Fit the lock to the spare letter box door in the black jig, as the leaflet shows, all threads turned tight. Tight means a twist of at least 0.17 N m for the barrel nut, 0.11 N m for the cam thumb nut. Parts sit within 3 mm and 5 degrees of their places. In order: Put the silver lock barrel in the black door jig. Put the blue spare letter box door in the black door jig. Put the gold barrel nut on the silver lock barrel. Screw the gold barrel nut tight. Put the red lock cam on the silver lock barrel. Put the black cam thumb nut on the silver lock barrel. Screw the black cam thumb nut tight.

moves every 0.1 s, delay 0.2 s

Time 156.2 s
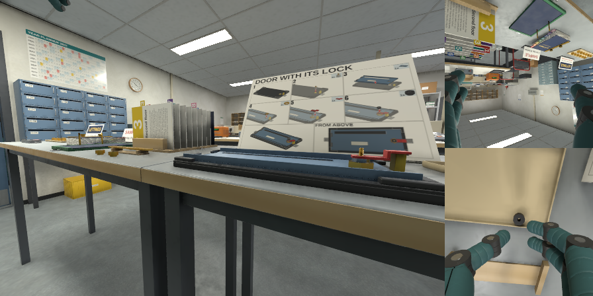C505 R610501293500600500527500596021t500480646i512518646m488518647e621449220 L399433336491550586400492495126t500575645i512426647m488426647e477405303

hold
hold
R497505500
R495511500
R495514500
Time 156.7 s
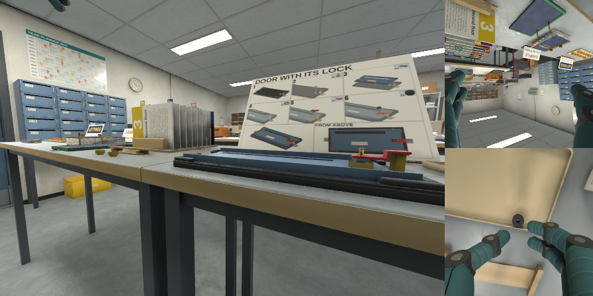C505 R610501294500600500522500597021t500480646i512518646m488518647e621450220 L399433336491550586400492495126t500575645i512426647m488426647e477405303

R496515501
R498514501
R500512500
R500509500
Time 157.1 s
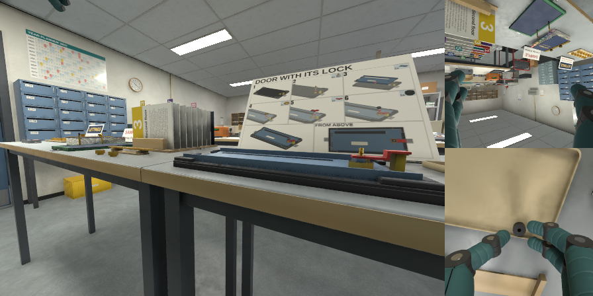C505 R608507294500600500522500597021t500480646i512518646m488518647e621452221 L399433336491550586400492495126t500575645i512426647m488426647e477405303

R500507500
hold
hold
Rt500504500i500496500m500495500
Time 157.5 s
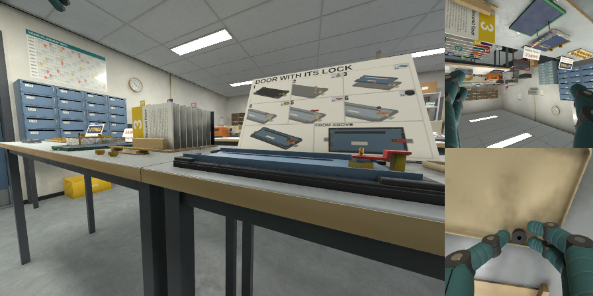C505 R607511294500600500522500597021t500480646i512518646m488518647e621454221 L399433336491550586400492495126t500575645i512426647m488426647e477405303

Rt500505500i500495500
Rt500505500m500495500
Rt500505500i500495500m500494500
Rt500499500i500495500m500499500
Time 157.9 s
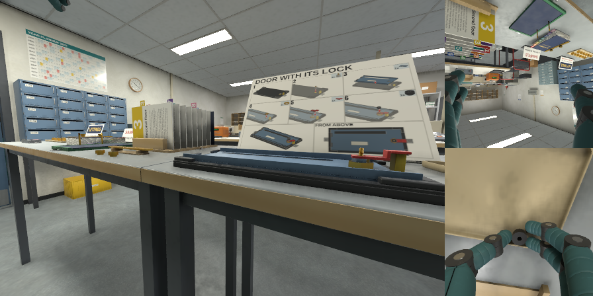C505 R607511294500600500522500597014t500484646i512514646m488515647e622454221 L399433336491550586400492495126t500575645i512426647m488426647e477405303

R500501500i500495500
Rt500499499i500495500
Ri500495500
Ri500495500
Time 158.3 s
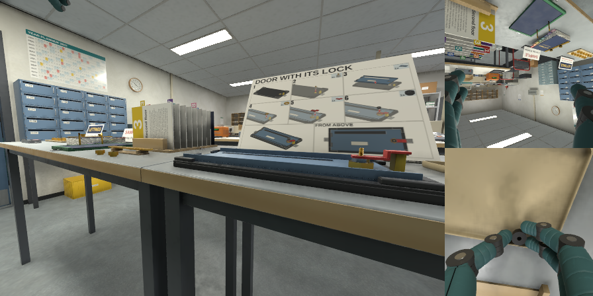C505 R608511294500600500522500597012t500483646i512510647m488515647e622454221 L399433336491550586400492495126t500575645i512426647m488426647e477405303

Rt500504499i500499499m500496498
Rt500507498i500498498m500493498
Rt500508497i500498497m500493497
Ri500497498
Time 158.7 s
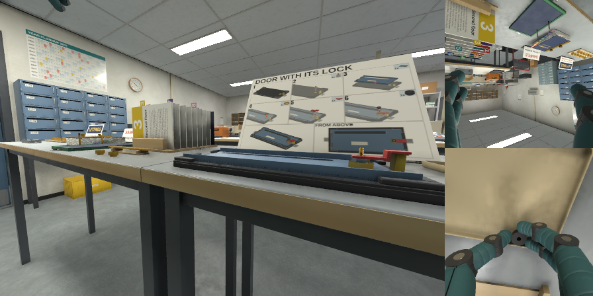C505 R608511294500600500522500597009t500483645i512506646m488514647e622454221 L399433336491550586400492495126t500575645i512426647m488426647e477405303

Rm500492497
Rt500506498i500498500m500491497
hold
Rt500507498
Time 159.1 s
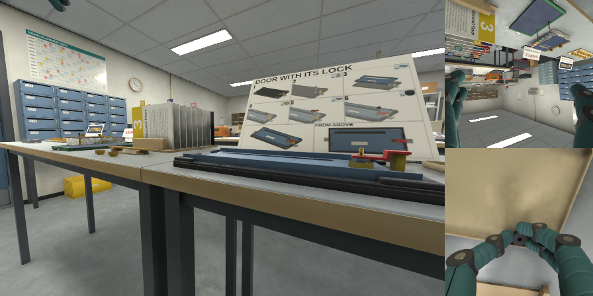C505 R607511294500600500522500597007t500485645i512505645m488514647e622454221 L399433336491550586400492495126t500575645i512426647m488426647e477405303

R500498500
R500490500i500498499
R498480500
R490474500504500498500e497485498
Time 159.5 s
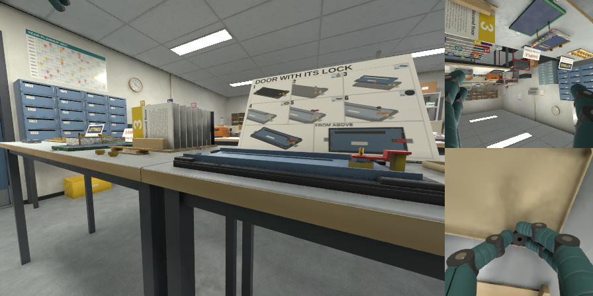C505 R607511294500600500522500597007t500485645i512505645m488514647e622454221 L399433336491550586400492495126t500575645i512426647m488426647e477405303

R480471501508500495500e497482494
R467471502514499493500e498482489
R456474503519499493500
R448478504518498495500
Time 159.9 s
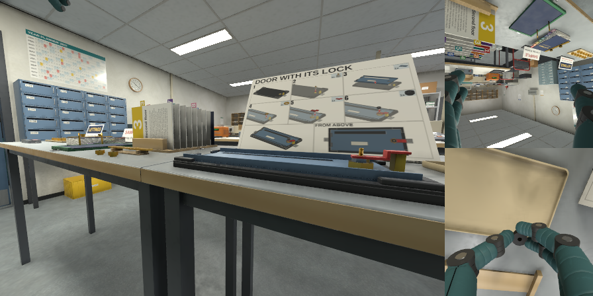C505 R601499295505599509522490597007t500485645i512504645m488514647e621448219 L399433336491550586400492494126t500575645i512426647m488426647e477405303

R445484505514498499500
R443490507504497503500
R443495508493497506500e478489539
R445502508484498506500
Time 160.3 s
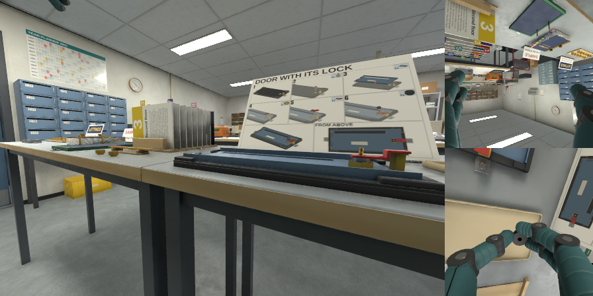C505 R579490297510594532518467592007t500485645i512504645m488514647e619443219 L399433336491550586400492494126t500575645i512426647m488426647e477405303

R450507508481499505500
R458512507483499504500
R467515505487499503500
R482518502493500501500
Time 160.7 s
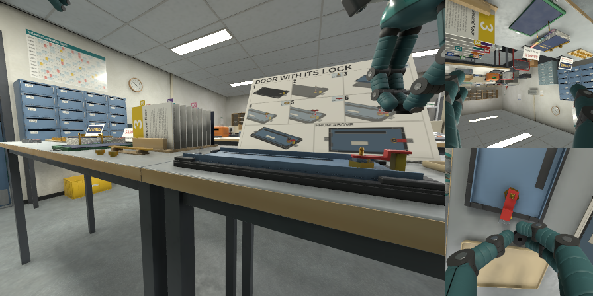C505 R556492300502599510518490598007t500485645i512504645m488514647e607440238 L399433336491550586400492494126t500575645i512426647m488426647e477405303

R494518501497500500500
R500511500
R500504500
R500500500
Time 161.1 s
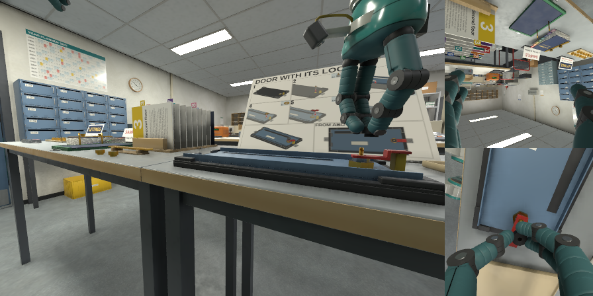C505 R549499301500600500517500599007t500485645i512504645m488514647e600443248 L399433336491550586400492494126t500575645i512426647m488426647e477405303

hold
R500500500
R498502501
R497503502
R496504503
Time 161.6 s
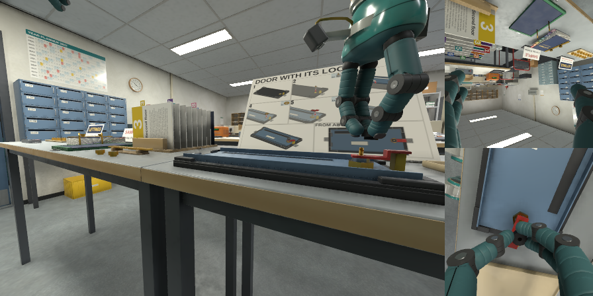C505 R549499301500600500517500599007t500485645i512504645m488514647e600444248 L399433336491550586400492495126t500575645i512426647m488426647e477405303

R496504502
R498504501
R500504501
R500503501
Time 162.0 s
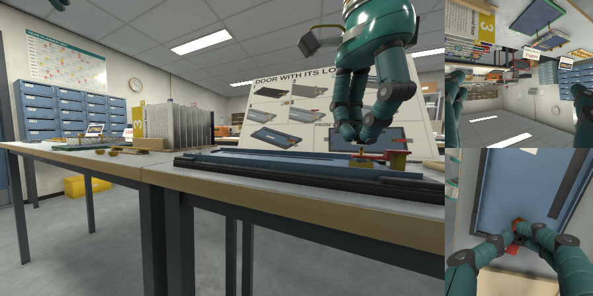C505 R547501302500600500517500599007t500485645i512504645m488514647e599445250 L399433336491550586400492495126t500575645i512426647m488426647e477405303

R500502500
R499501500
R499501500
R500501499
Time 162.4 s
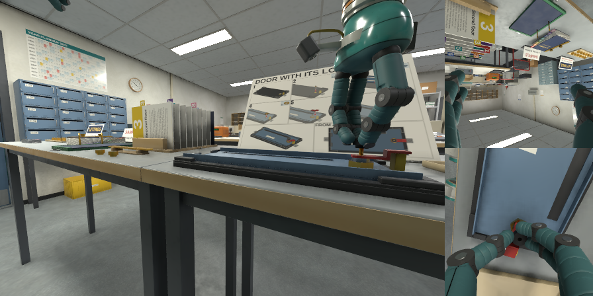C505 R547502302500600500517500599007t500485645i512504645m488514647e599445250 L399433336491550586400492495126t500575645i512426647m488426647e477405303

hold
R501501499
R501502500
R500502500e499498500
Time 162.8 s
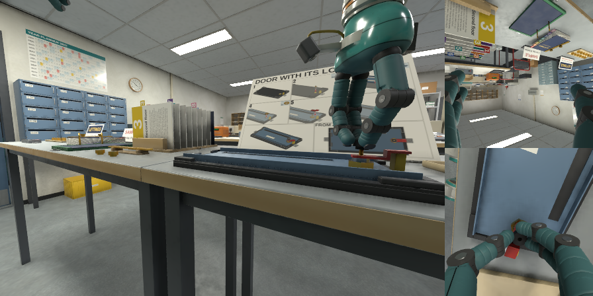C505 R547503302500600500517500599007t500485645i512504645m488514647e600445250 L399433336491550586400492495126t500575645i512426647m488426647e477405303

R500503501500501500500e499498500
R500503501500507500500e499498500
R500503501500515500500
R500502501500527500500
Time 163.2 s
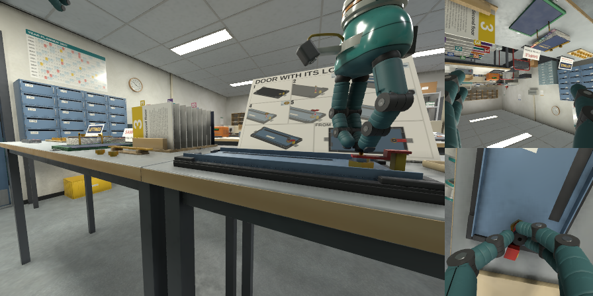C505 R547504302500600500521500598007t500485645i512504645m488514647e599445250 L399433336491550586400492494126t500575645i512426647m488426647e477405303

R501502501500536501500
R501502501500540501500
R501502501500539500500e497492499
R500502501500531500500
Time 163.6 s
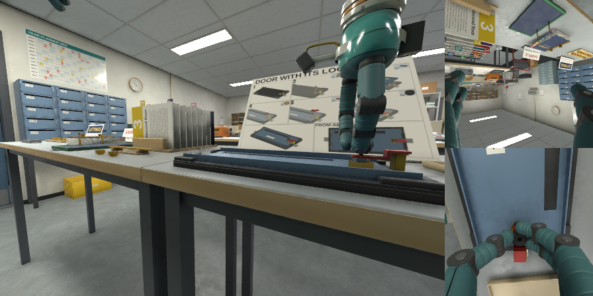C505 R547504303500600500558500581006t500485645i512504645m488514647e599444250 L399433336491550586400492495126t500575645i512426647m488426647e477405303

R500502500500521500500
R500502500500511501500i500499500m500490497
hold
hold
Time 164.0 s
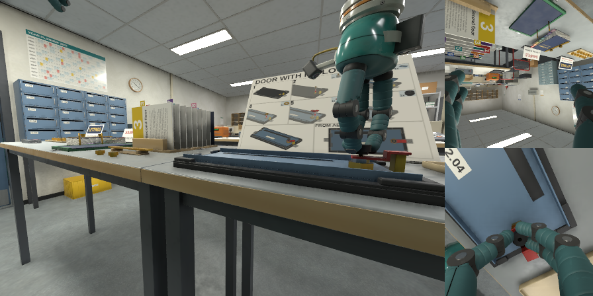C505 R547504303501600500586499551006t500486645i512504645m488514647e598441249 L399433336491550586400492495126t500575645i512426647m488426647e477405303

R500500500
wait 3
Rt500506498m500491497
R500501500t500502499i500499500m500496499
R501502499t500499500i500501500m500501500
Rt500498500i500502500m500502500
Rt500497500i500504500m500503500
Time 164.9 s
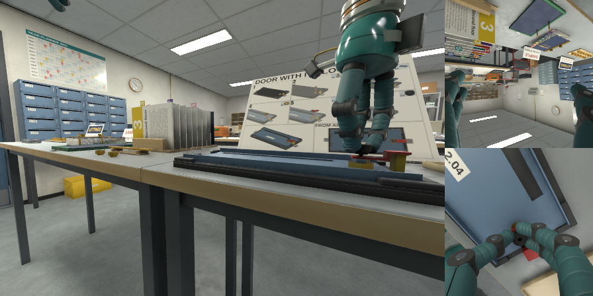C505 R547504303500600500586500550007t500485645i512504645m488514647e598441249 L399433336491550586400492495126t500575645i512426647m488426647e477405303

Rt500496500i500505500m500504500
Rt500495500i500513501m500504500
Rt500498500i500514501m500502499
R500500500i500512501
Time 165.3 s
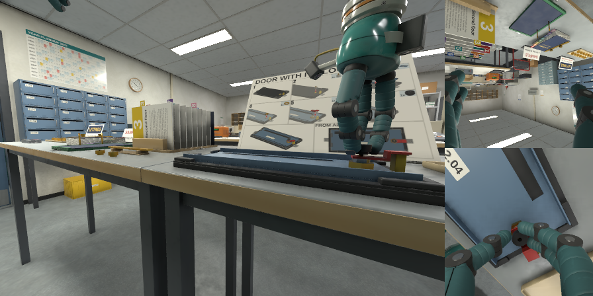C505 R547505303500600500586500550014t500481645i512508645m488518647e598442249 L399433336491550586400492495126t500575645i512426647m488426647e477405303

Rt500501500i500504501m500499500
Rt500497500i500504500m500503500
Rt500491500i500508500m500509500
R501499500i500508500
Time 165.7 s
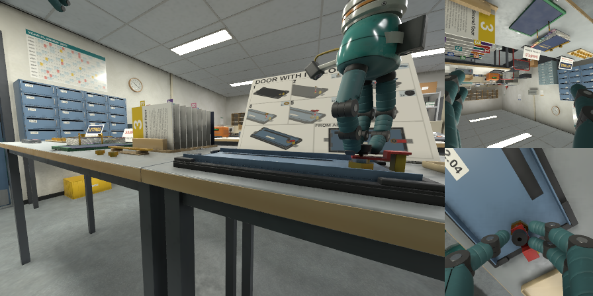C505 R547505303500600500586500550022t500480645i512520646m488519647e598442249 L399433336491550586400492495126t500575645i512426647m488426647e477405303

R501498500500493499500
R501498500500485499500
R502499501500478500500
R503499502500473500500
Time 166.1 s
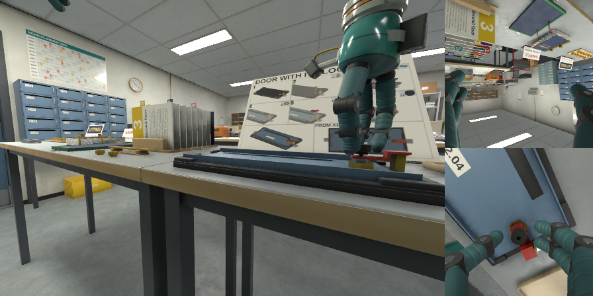C505 R548504303501600500582499557038t500471645i512527646m488527646e599442249 L399433335491550586400492495126t500575645i512426647m488426647e477405303

R503499504500474500500
R502499505500479500500
R501500508500487500500
R499501511
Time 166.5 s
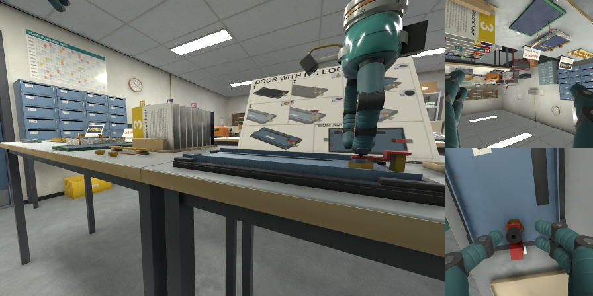C505 R549504304500600500554500584039t500471645i512528646m488528646e599445250 L399433336491550586400492495126t500575645i512426647m488426647e477405303

R497501511
R497500510t500502500e493498505
R499500509t500504500e493497505
R501500508500500499500
